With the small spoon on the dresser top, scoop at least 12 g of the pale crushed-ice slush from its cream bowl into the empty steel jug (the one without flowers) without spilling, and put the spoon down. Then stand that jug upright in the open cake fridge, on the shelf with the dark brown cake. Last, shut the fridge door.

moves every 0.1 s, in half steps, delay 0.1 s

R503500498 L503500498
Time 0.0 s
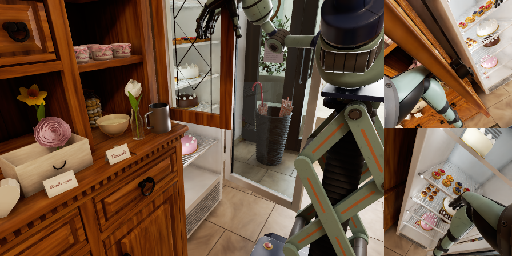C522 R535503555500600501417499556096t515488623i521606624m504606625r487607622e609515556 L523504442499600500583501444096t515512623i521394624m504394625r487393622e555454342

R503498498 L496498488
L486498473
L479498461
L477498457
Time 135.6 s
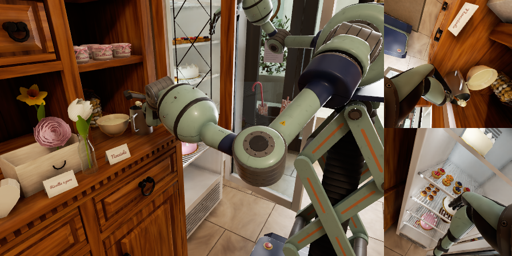C522 R536503555500600501417499556096t515488623i521606624m504606625r487607622e610515556 L458562446456501590490401496000t515460624i516445625m507455562r490457555e536556346

hold
hold
hold
L502498496500500500500
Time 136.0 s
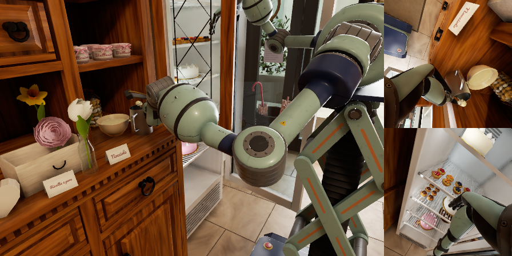C522 R536503555500600501417499556096t515488623i521606624m504606625r487607622e610515556 L458562447456501590490401496000t515460624i516445625m507455562r490457555e536556346

hold
L502492496491502501500
L502486496480502502500
L500480497472504503500
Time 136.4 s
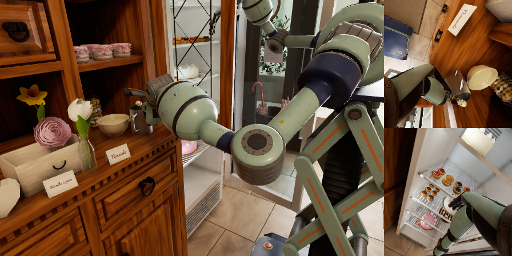C522 R536503555500600501417499556096t515488623i521606624m504606625r487607622e610515556 L458561446457505590490400501000t515460624i516445625m507455562r490457555e535555346

L499476498468504503500
L499474498465504506500
L501474502463504504500
L501474504463506504500
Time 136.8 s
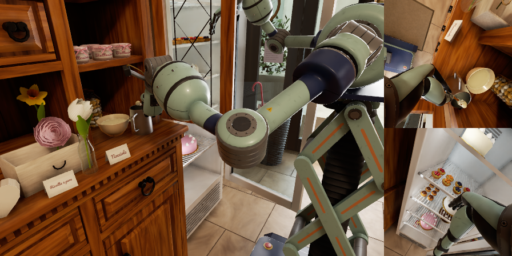C522 R536503555500600501417499556096t515488623i521606624m504606625r487607622e610515556 L458557447460526588494404526000t515460624i516445625m507455562r490457555e528548350

L500474507463506504500
L500478507466506504500
L501480509469506508500
L501484504470510514500
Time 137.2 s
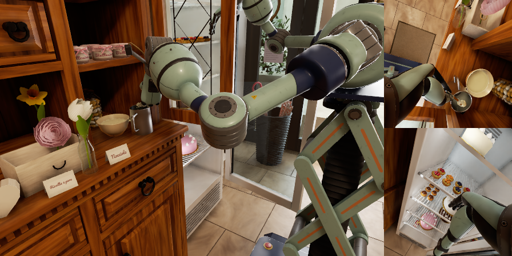C522 R536503555500600501417499556096t515488623i521606624m504606625r487607622e610515556 L458553448462548579499414551000t515460624i516445625m507455562r490457555e520543360

L501490502477516519500
L500492500481520521500
L500494500479520522500
L498494501479520522500
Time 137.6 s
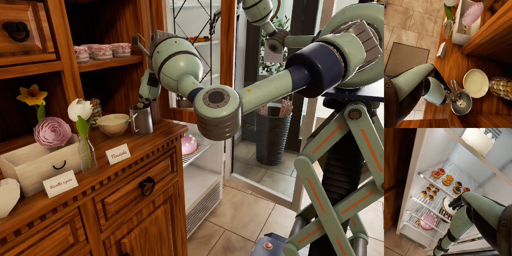C522 R536503555500600501417499556096t515488623i521606624m504606625r487607622e610515556 L457551449464557574518426565000t515460624i516445625m507455562r490457555e518540364

L500494503481520521500
L501492502481520521500
L501494502479520522500
L501494502480520524500e493492515
